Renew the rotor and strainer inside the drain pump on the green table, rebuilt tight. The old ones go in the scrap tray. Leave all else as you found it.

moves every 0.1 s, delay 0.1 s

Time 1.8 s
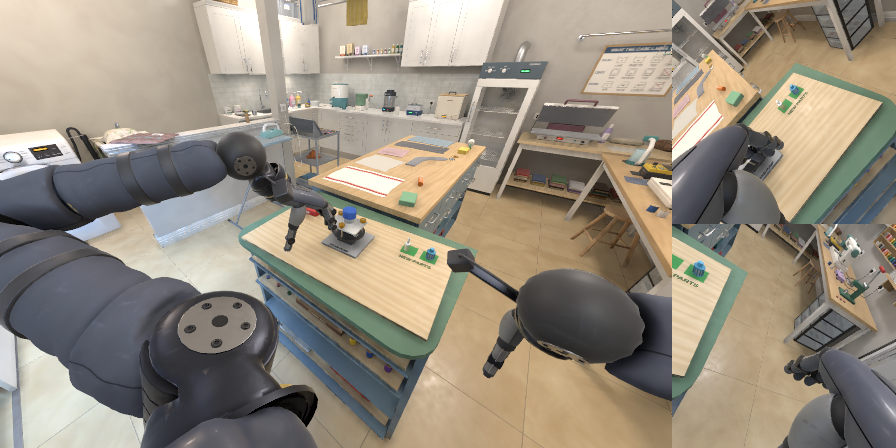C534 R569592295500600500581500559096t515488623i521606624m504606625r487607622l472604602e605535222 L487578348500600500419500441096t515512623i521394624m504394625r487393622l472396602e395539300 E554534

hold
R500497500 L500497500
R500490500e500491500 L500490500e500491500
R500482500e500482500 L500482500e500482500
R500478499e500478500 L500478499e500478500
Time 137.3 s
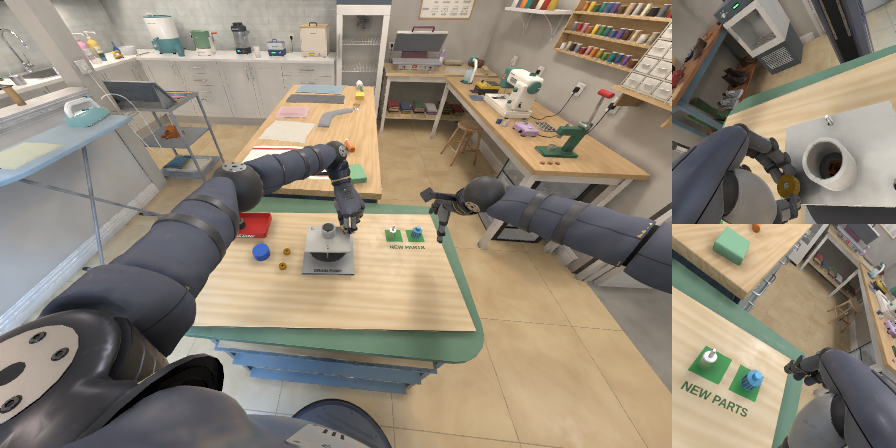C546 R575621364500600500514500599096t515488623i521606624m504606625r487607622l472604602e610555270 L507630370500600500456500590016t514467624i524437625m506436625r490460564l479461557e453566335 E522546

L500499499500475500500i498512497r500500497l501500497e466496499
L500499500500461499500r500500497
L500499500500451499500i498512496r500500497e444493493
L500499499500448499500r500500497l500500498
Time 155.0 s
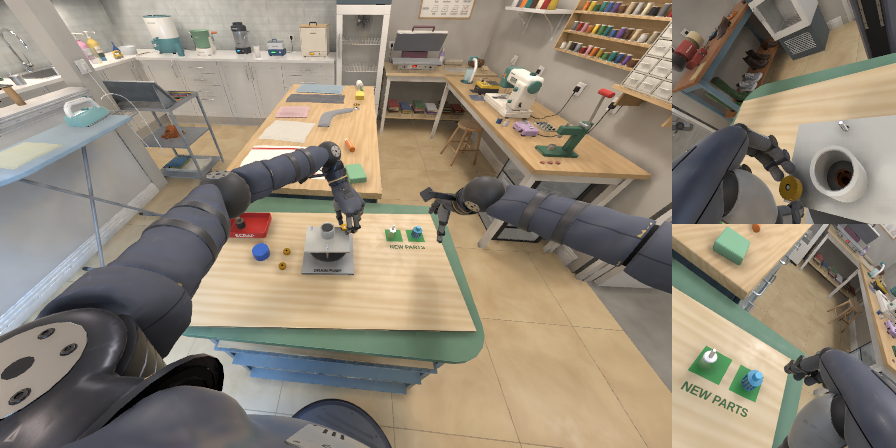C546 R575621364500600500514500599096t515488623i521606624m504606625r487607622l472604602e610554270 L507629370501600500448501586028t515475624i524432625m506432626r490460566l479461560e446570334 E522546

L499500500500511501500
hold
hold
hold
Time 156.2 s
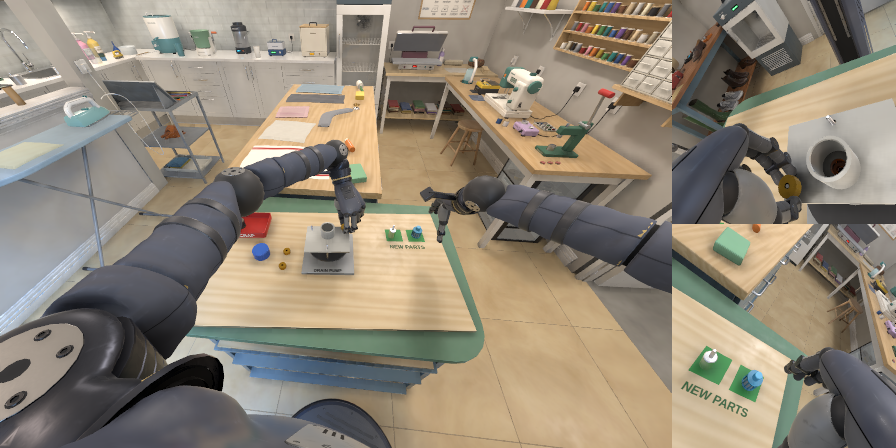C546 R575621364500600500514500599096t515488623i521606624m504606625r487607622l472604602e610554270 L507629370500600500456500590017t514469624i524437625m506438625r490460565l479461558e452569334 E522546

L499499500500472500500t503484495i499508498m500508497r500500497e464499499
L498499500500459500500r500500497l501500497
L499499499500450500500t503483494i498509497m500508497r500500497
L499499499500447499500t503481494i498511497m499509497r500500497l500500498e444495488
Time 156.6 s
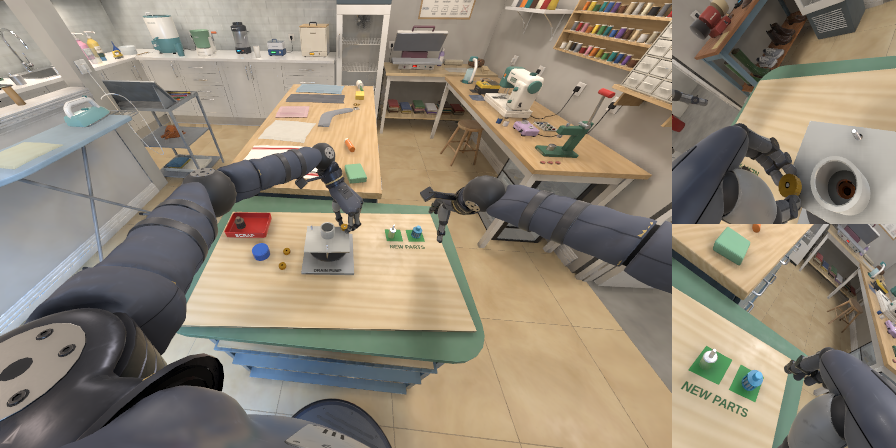C546 R575621364500600500514500599096t515488623i521606624m504606625r487607622l472604602e610554270 L507629370499600500414499551016t514468624i524437625m506438625r490460561l479461555e433569333 E522546

L499499499501448499500t504477492i498512496m499511496r500500497l500500498e452484488
L500499499501456499500l500500498e469475493
L500499499500465499500t504478492r500499498l500499498e482469496
L500499499500469500500t504480493i498511496m500509496e492468499
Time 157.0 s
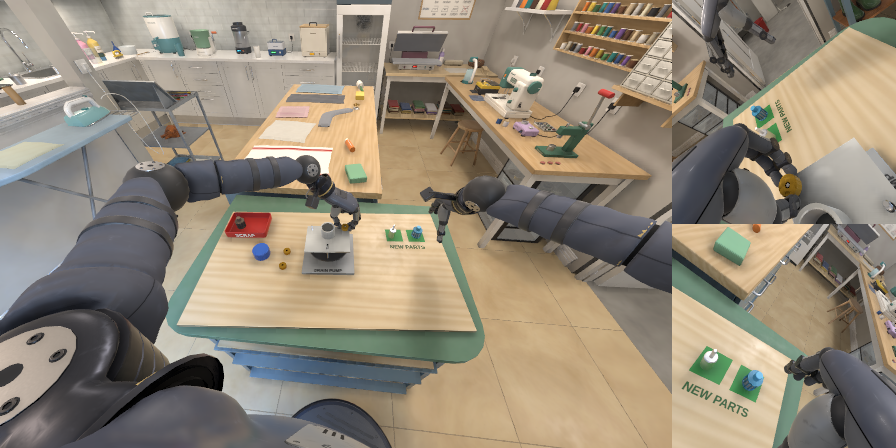C546 R575621364500600500514500599096t515488623i521606624m504606625r487607622l472604602e611554271 L507629370500600500400500493015t514468624i524437625m506439625r491460558l479461553e420563330 E522546

L501499499500471500500t504483494i498510497m500507497r499499499l500499499
L501499499500472500500t503484495i498509497r499499499l500499499
L501499499500473500500t503484495i498508498m500506497
L501499499501473500500t504485495r500499499l500499499
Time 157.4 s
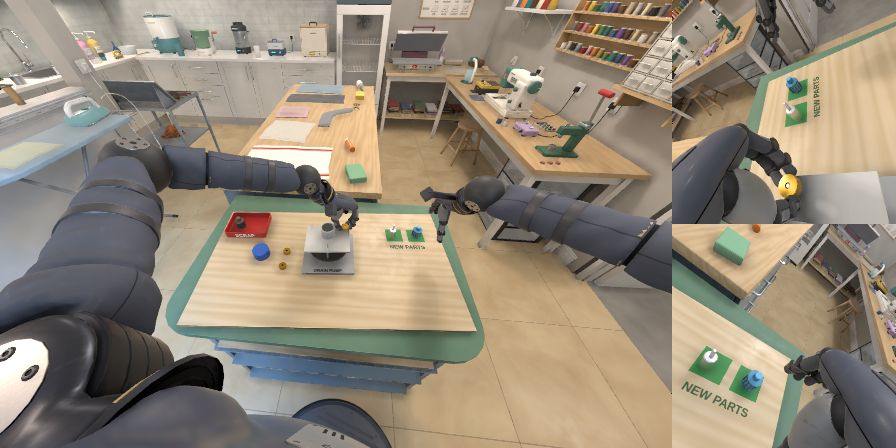C546 R575621364500600500514500599096t515488623i521606624m504606625r487607622l472604602e610554270 L507629370500600499415499447015t514468624i524437625m506439625r490459557l478459552e418550329 E522546

L501499499501471500500r500499499
L502499499500465501500
L502499500500460501500i499509497m500507497r500499499
L502499500501455500500t504484495i499510497
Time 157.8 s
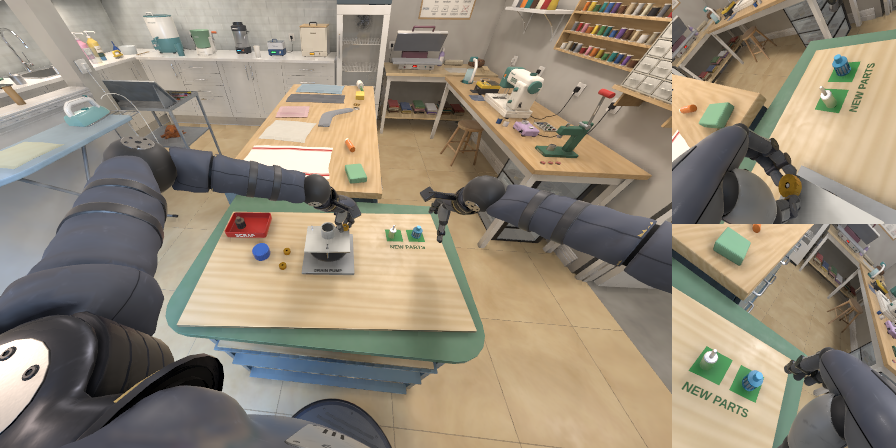C546 R575621364500600500514500599096t515488623i521606624m504606625r487607622l472604602e611554270 L507629369500600499452499412016t514468624i524437625m506439625r490458556l478458551e421553330 E522546

L502499500501449500500t504483494m500508497e536508511
L503499501500446501500t504481494
L503498501500445501500
L502498501501450501500t504481494e544509506
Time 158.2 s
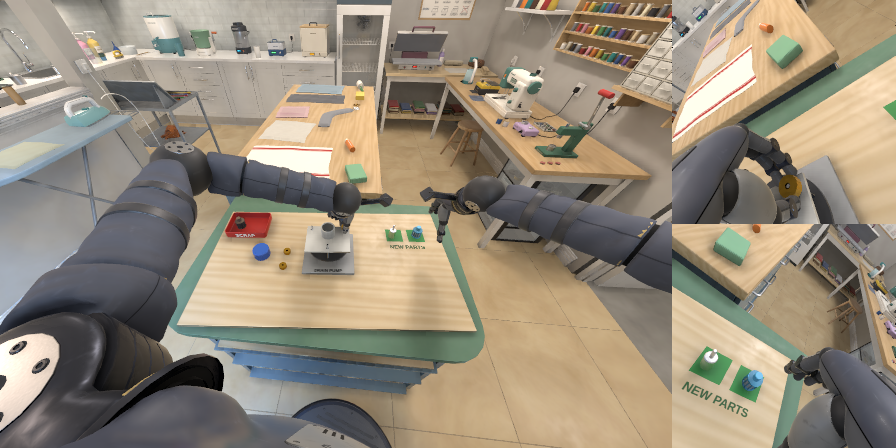C546 R575621364500600500514500599096t515488623i521606624m504606625r487607622l472604602e611554271 L507629370501600499529499404015t514469624i524438625m506439625r490457556l478458551e437557335 E522546

R501500500 L502499501500459501500t505482494i498508497m500507497
L502499501500474501500t505484495m500506498
L501498501500489501500i498507498
hold
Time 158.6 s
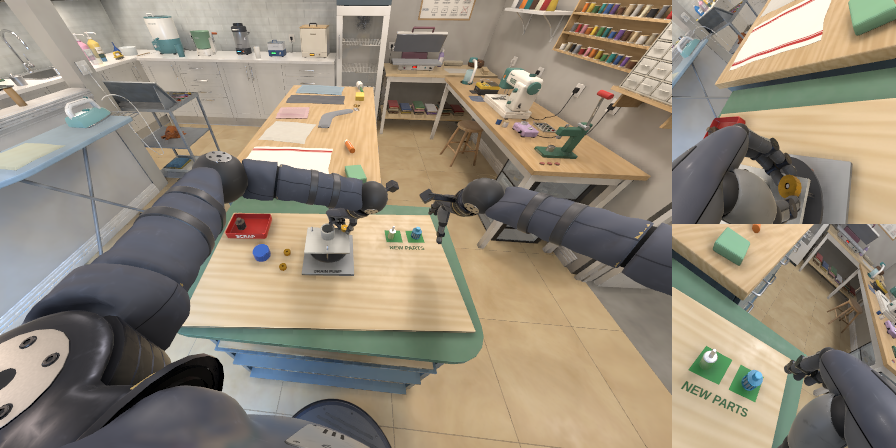C546 R575622364500600500514500599096t515488623i521606624m504606625r487607622l472604602e610555271 L507630369501600500564500423016t514469624i524437625m506438625r490457556l478458551e447561336 E522546

hold
L501499501500503501500t503489497i499506498m500505498
L501498502500509501500t501497499i500502499m500501499
L501497502500526500500t500501500i500499500m500499500
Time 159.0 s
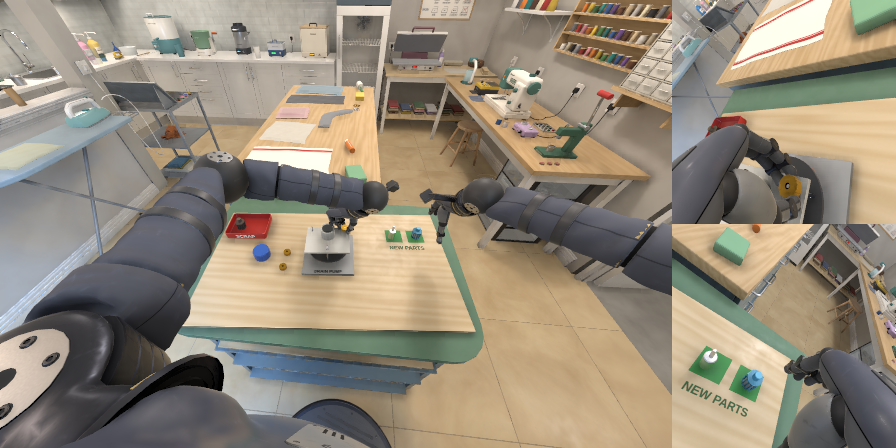C546 R575622364500600500514500599096t515488623i521606624m504606625r487607622l472604602e610555271 L507630369500600500560500420017t514469624i523437625m506439625r490457556l478458551e446561336 E522546

L501495502500543500500t500502500i500498500m500497500e464489497
L501494501500552500500t500503500i500496500m500496500e456486494
L500496500500553500500t500503500i500495500m500495500r500500501e455490491
R499500500 L499498500500552500500t500503500i500497500r500503503l500501501e459491490
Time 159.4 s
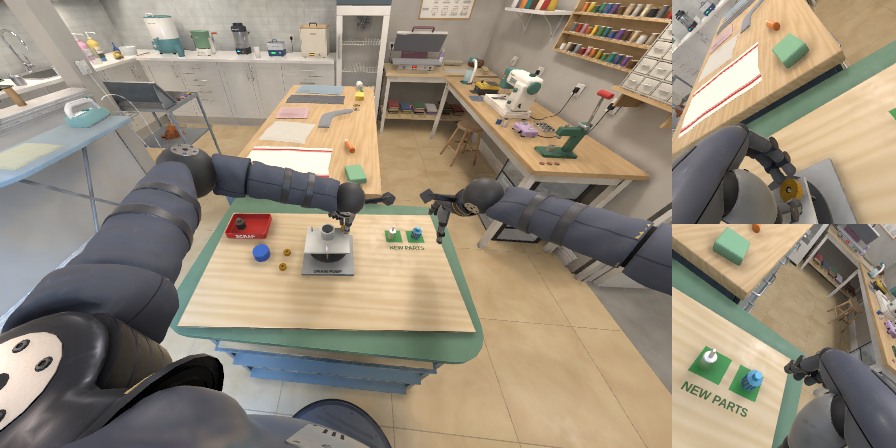C546 R575622364500600500514500599096t515488623i521606624m504606625r487607622l472604602e610555271 L508629370500600499493499400025t514473624i523433625m506434625r490457556l478458551e429556333 E522546

L499499501500551500500t501502500r500502506l501502505
Re500500501 L500498501500545500500r500501504l500502504e477488492
L500496501501538499500r500500503
L500495501500534499500r500499504l501502503
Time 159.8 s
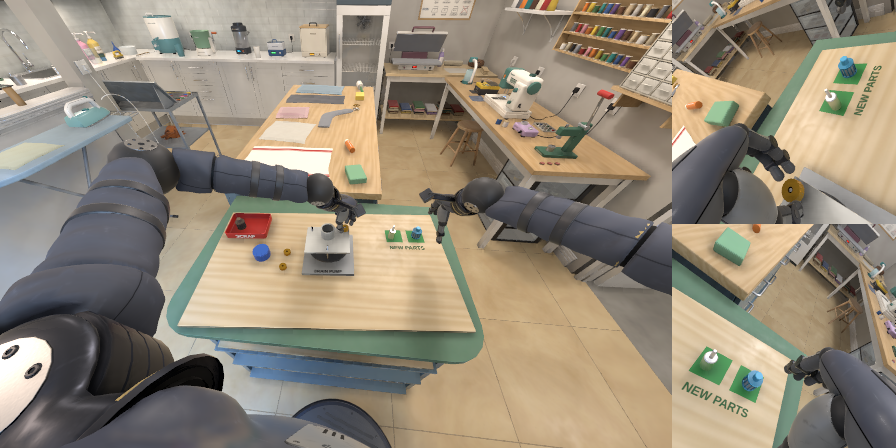C546 R575622364500600500514500599096t515488623i521606624m504606625r487607622l472604602e610555271 L508628370500600500432500427028t515475624i523432625m506432625r490460561l478460555e419551330 E522546

L500497501500531500500l501501503e499490499
L500498502501529500500
L500500501500528500500r500500502l500500501e499512500
L500501499500529500500l500500501
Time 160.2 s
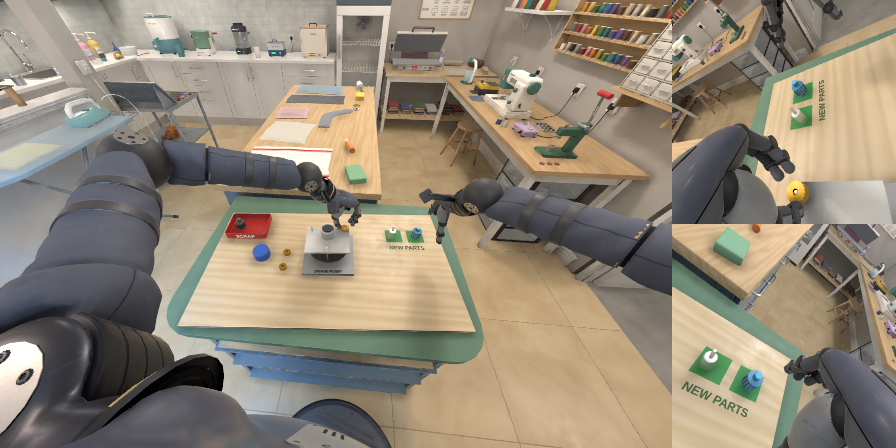C546 R575622364500600500514500599096t515488623i521606624m504606625r487607622l472604602e610555271 L508627370499600500407499463028t515475624i523432625m506432625r490459565l479462558e418551330 E522546

R501500500 L500501499500533500500r500501501e502537500
L500500499500537500500l500499501e508543500
L499503499500541500500
L500505499500546500500
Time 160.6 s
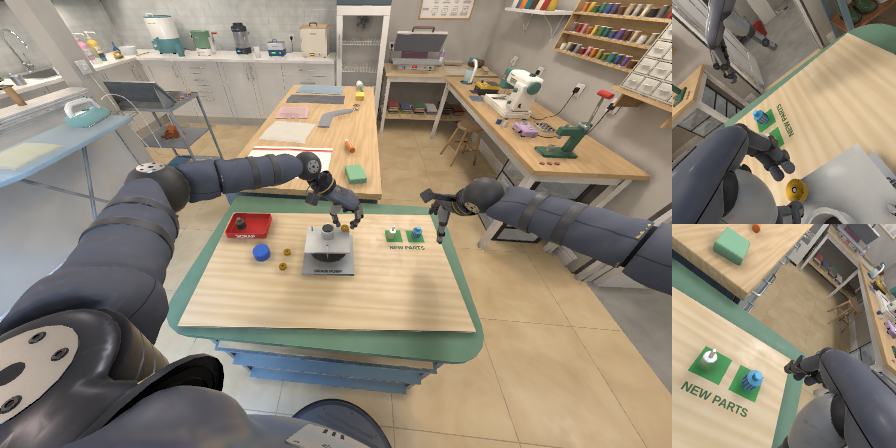C546 R576622364500600500514500599096t515488623i521606624m504606625r487607622l472604602e611555271 L508628370500600500401500517028t515475624i523432625m506432625r490460566l479461559e423566330 E522546

L500506500500551500500
L500506500500552500500
L501504500500548500500
L500503499501541501500e551494504
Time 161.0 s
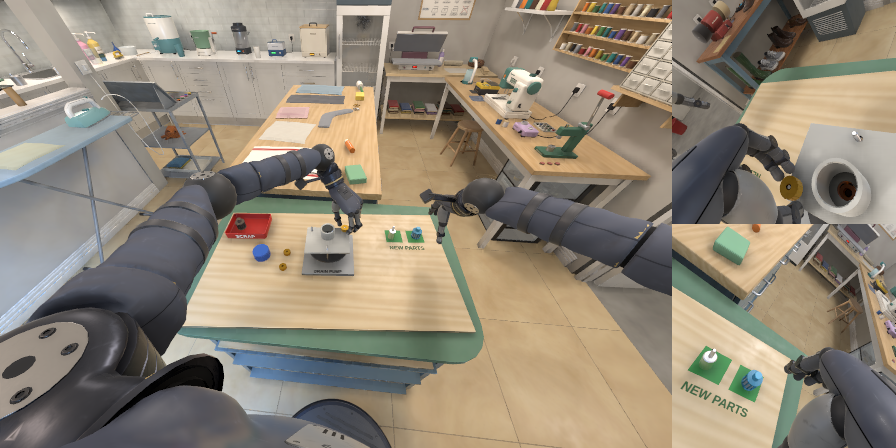C546 R575622364500600500514500599096t515488623i521606624m504606625r487607622l472604602e610555270 L507630370501600499439501579028t515475624i523432625m506432625r490460566l479461559e445570334 E522546

R499499499 L500501499501528501500
L499499501501513501500
hold
hold
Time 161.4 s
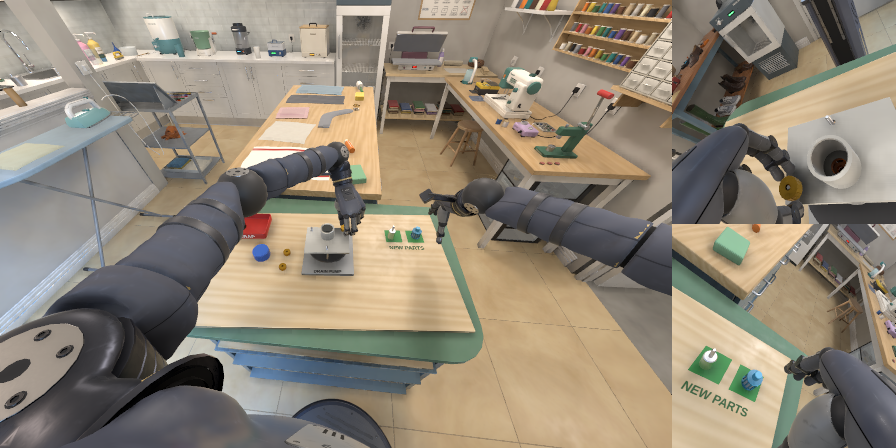C546 R575622364500600500514500599096t515488623i521606624m504606625r487607622l472604602e610555271 L507631370500600500462500592028t515475624i523432625m506432625r490460566l479461559e454569334 E522546

L500500500500500500500
hold
L501500499
Lt500495500i500504500m500505500
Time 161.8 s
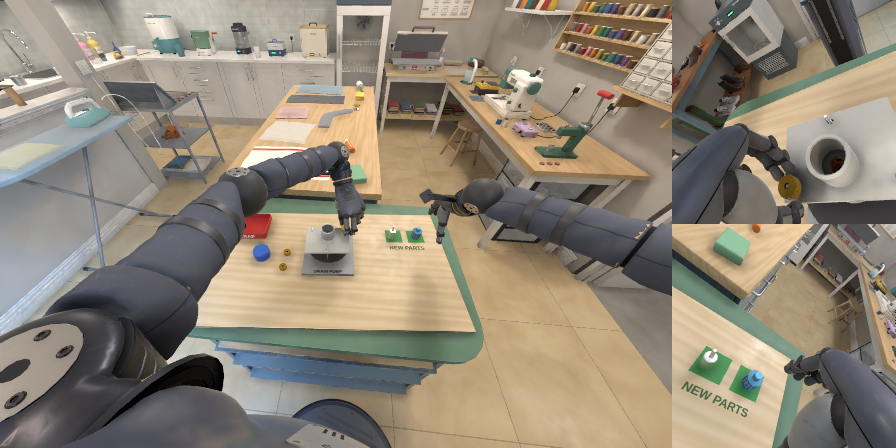C546 R575622364500600500514500599096t515488623i521606624m504606625r487607622l472604602e610555271 L507631370500600500462500592028t515475624i523432625m506432625r490460566l479461559e455569334 E522546

L499500500500498500500
L499500500500497500500i500504500m500505500
L500500500500498500500t501500500i500499500m500501500
L500500500500498500500t501494498i500502499m500503498
